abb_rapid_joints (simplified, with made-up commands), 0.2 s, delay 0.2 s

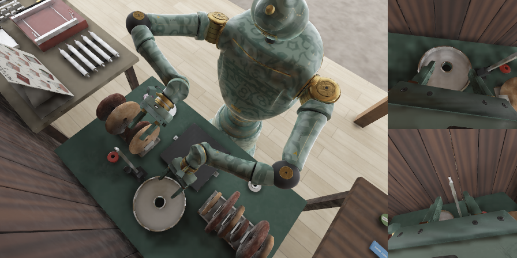R joints 116 38 -107 122 50 -95 -50, 611 -139 367, 96 -2 -28, -2 -100 -1, 50. L joints 89 19 -99 89 46 -71 -77, 656 33 158, 77 -13 -62, -17 -99 0, 80. Torso joints 269. Base. Camera 708 193 1018, -33 -27 -90, -68 73 3
T_ROB_R: MoveAbsJ [116.0,37.5,-107.3,122.0,50.0,-95.4,-50.1], v10, fine, tool0;
T_ROB_R: g_MoveTo 50.3;
T_ROB_L: MoveAbsJ [88.8,19.3,-99.4,89.2,45.5,-70.8,-77.3], v10, fine, tool0;
T_ROB_L: g_MoveTo 80.0;
Set_torso [269.0];
Set_base [0.0,0.0,0.0];

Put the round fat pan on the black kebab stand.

T_ROB_R: MoveAbsJ [115.7,35.3,-108.4,113.8,45.0,-86.8,-55.2], v200, fine, tool0;
T_ROB_L: MoveAbsJ [85.6,15.1,-100.7,76.3,40.7,-60.2,-81.6], v300, fine, tool0;
Set_base [0.0,-0.1,0.0];
